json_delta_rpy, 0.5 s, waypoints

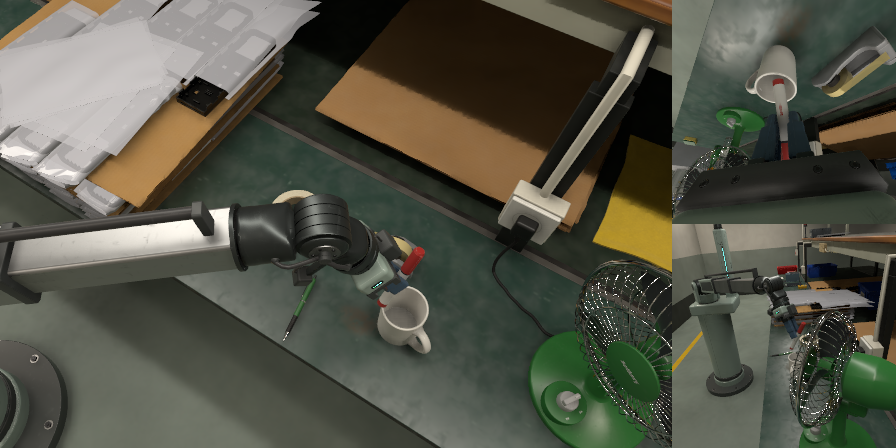R 910 651 182, 40 33 -86, -79 59 -14, 16. Camera 984 319 909, -24 44 -87, 85 53 3

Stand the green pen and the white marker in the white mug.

{"arm": {"position": {"x": 38.3, "y": 8.9, "z": -0.5}, "rotation": {"roll": 6.0, "pitch": 5.5, "yaw": -6.4}, "grip": 0.00}}
